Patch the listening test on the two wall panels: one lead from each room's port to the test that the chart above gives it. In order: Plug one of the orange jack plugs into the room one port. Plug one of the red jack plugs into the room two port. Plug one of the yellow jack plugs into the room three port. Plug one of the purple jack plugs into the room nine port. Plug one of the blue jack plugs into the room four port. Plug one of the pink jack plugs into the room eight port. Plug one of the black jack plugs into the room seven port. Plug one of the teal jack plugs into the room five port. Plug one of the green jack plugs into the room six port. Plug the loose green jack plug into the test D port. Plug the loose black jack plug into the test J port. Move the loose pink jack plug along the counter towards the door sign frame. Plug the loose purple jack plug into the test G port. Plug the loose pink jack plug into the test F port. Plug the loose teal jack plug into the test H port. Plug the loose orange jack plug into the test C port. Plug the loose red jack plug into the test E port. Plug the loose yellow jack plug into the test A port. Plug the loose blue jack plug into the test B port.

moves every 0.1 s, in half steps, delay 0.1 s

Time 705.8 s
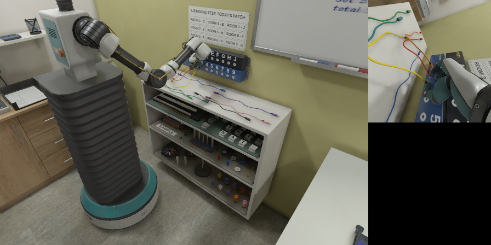C535 R519643598531583546429488570007t518531607i518563608m506544574r490541565l478540559e461621516

R532512432487540539500
R540520441486544542500
R544526447488546543500
R545528454489550539500
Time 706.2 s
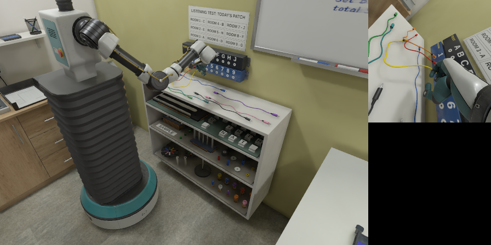C535 R525646582517594531456479588008t518530607i518563608m506544574r490540566l479539559e465619506

R544532456489550537500
R542532457493550537500
R542532459495552538500
R539532463495552536500
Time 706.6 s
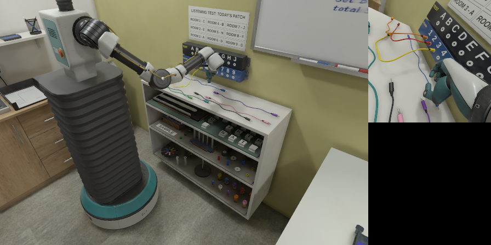C535 R535654572497598521498479598008t518530607i518563608m506544574r490540566l479539559e468616503

R537532467495552534500
R530530472498550532500
R525526479500546530500
R519520491503540525500
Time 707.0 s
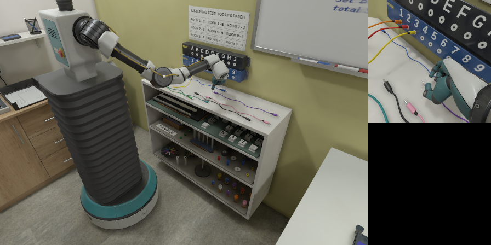C535 R542661565479595523540487591008t518530607i518563608m506544574r490540566l479539559e470613503

R514514500503534521500
R507514505502524514500
R503514506503516508500
R501510504501508504500
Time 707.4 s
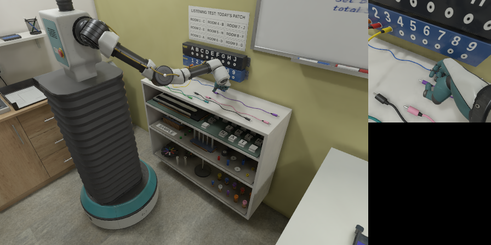C535 R546666564471590531563494577008t518530607i518563608m506544574r490540566l479539559e471612505

R498506500
R496502499
hold
hold
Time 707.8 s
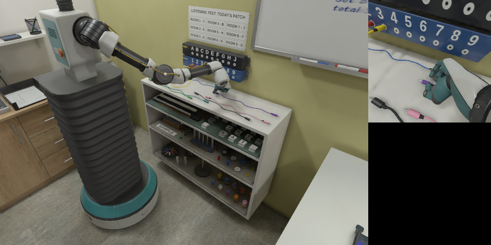C535 R547668565470590533566495575008t518530607i518563608m506544574r490540566l479539559e471612507

hold
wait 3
R494494499
hold
hold
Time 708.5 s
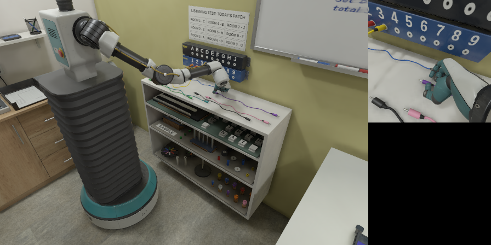C535 R546668565470590533566495575008t518530607i518563608m506544574r490540566l479539559e471612507

hold
R496506499
R496514499500502498500
R494516499
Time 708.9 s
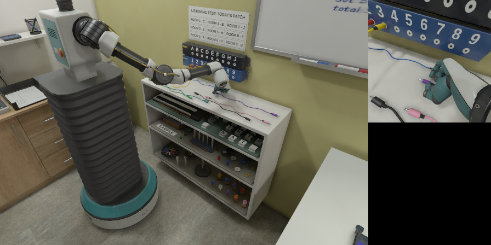C535 R546670565470590533566495575008t518530607i518563608m506544574r490540566l479539559e471612507

R494514499
R496508499
R498504500
hold
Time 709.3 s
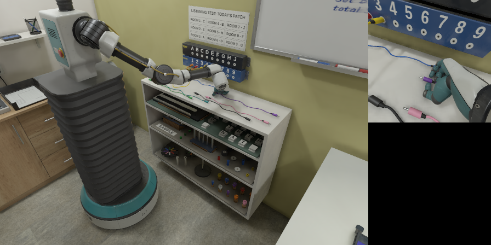C535 R546673565471590533567494574008t518530606i518563608m506544574r490540566l479539559e471612508

Ri499500499
Rt498500500
Rt498505500i500495500
hold
Ri501495500
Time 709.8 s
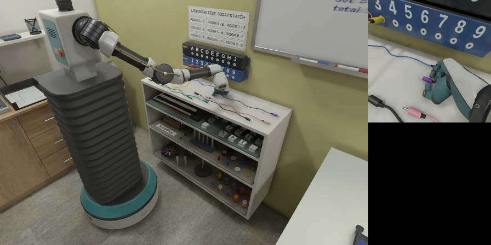C535 R546673565471590533567494574006t519531606i518562608m506544574r490540566l479539559e471611509

Rt499502501i501494500
Rt499498500i500498499
Rt500502498i501496497m500500498r500500498l500500499
R494500499t500505497i501493495m500500497r500500497l500500497
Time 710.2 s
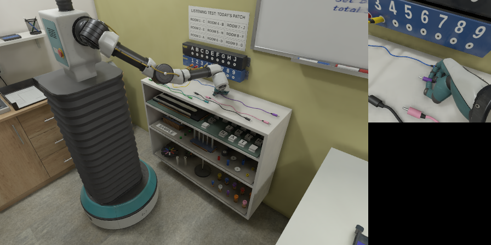C535 R547673565471590533567494574001t518535606i518558609m506544574r490540566l479539559e471611509

Rt500507497m500500497r500500497
Rt500508497i501492496m500500497r500500497l501500498
Rm500500497r500500497l501501498
Ri502491496m500500497r500500497l501501498
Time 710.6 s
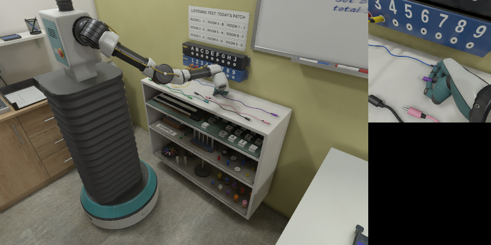C535 R546673565471590533567494574000t518535605i519557607m506544570r490540562l479540556e471612509

Rm500500497r500500497l500500498
Rm500500497r500501497l500500498
hold
R496496499t501510495i501490494m500500497l500501498
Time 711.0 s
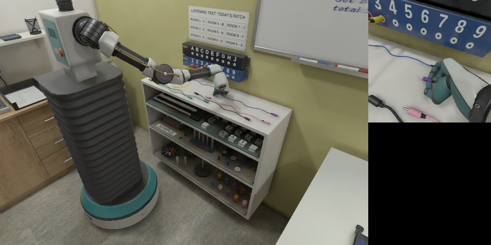C535 R546673565471590533567494574000t518535605i520556608m506544566r490540559l479540553e471612509

R496480497498502502500t502516491i502484490m500501498r499501499
R497462494495508505500m500501498
R502456486489518509500t501512494i502489494r500501499l500501499
R505462480484526512500t501508496i501492496m500501499r500501498
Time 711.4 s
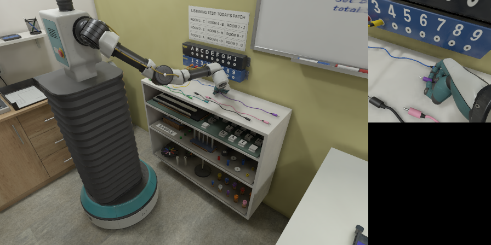C535 R547670564470590532569497573000t518535605i519556608m506545563r490541557l478541552e470613506

R507464479482536512500
R511466479483542510500t502510495i501490494r500501499
R513468482485544508500t502513493i502489493
R514470486487546504500t502514492i502487492
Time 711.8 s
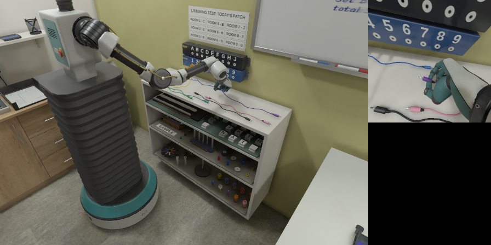C535 R549663560470591528584511553001t518535606i520556608m506545563r490542555l478542551e468616503

R514474490490548501500t502517490i500485490
R513476492492550499500t502518489i502484489
R515474492496550497500i504483489
R513474494497548495500t502517490i503485490
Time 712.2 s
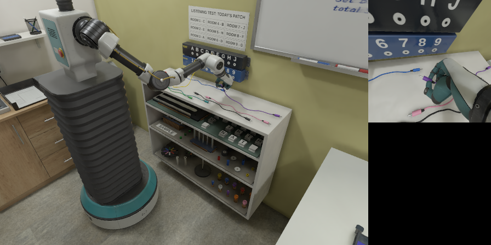C535 R553658557479593530597515519000t518536606i519556608m506546563r490543555l478542551e466618504

R511476493497548494500t502516491
R511474495499550492500t502513493i503488493
R507476495501548490500t502515491i503486491
R505476497501548490500t502517490i503485490
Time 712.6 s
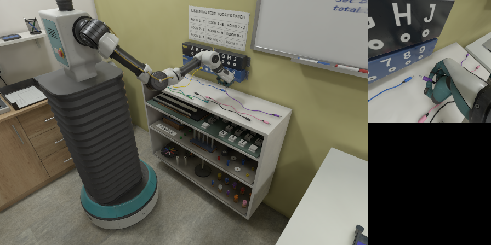C535 R557653556495594533598511482000t518536606i519556608m506546563r490543555l478542551e463620509

R505476497502546488500t502518488i504483488
R504476499502544488500t502517490i503485490
R502480500503538490500t502516490
R502482502503532490500t501511494i502489494m500500499r499501499
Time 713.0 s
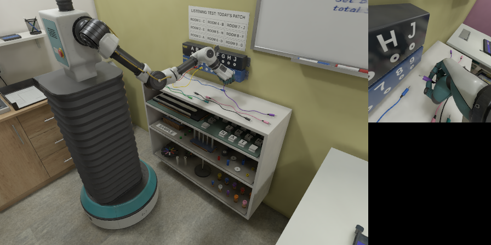C535 R559649555515593533587504450000t519536606i519556608m506546563r490543555l478542551e460622515

R503486505503522490500t501508496i501492496
R503490506503516492500r500501500
R501498506
R501500506500504500500
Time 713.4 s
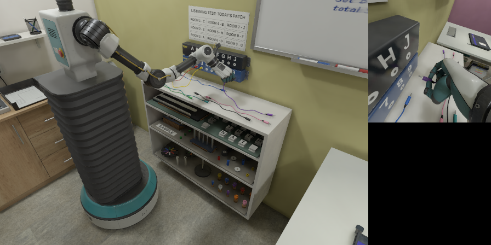C535 R561646556527591531576500435000t519535606i519556608m506545562r490543555l478542551e459621519

hold
R500496502
hold
hold
